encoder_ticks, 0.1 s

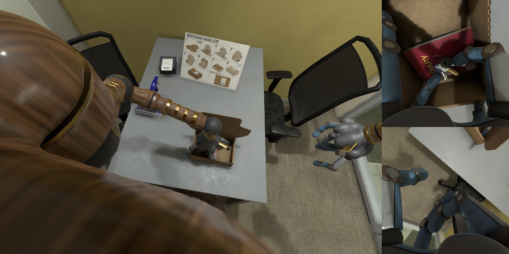R joints 64 95 -114 117 97 -57 29, 557 -280 334, -6 26 -96, 96 29 3, 103, tips 0 -60 179, -25 0 113, 0 63 179, 14 0 154. L joints 55 53 -129 109 40 -74 123, 427 132 38, 0 0 -100, -68 -73 0, 41, tips 0 32 163, 128 0 172, -1 -28 163, -123 0 173. Torso joints 529. Base. Head 32 64. Camera 90 32 1003, 38 24 -90, 53 -85 0
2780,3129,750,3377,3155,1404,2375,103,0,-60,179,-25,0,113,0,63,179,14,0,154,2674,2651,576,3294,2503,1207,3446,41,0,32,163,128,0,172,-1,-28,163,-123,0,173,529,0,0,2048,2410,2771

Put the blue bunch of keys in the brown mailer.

2780,3129,750,3376,3155,1404,2374,103,0,-60,179,-26,0,114,0,64,180,16,0,152,2675,2649,575,3291,2500,1212,3445,27,0,30,162,133,0,169,-1,-24,160,-122,0,174,529,0,0,2048,2410,2771
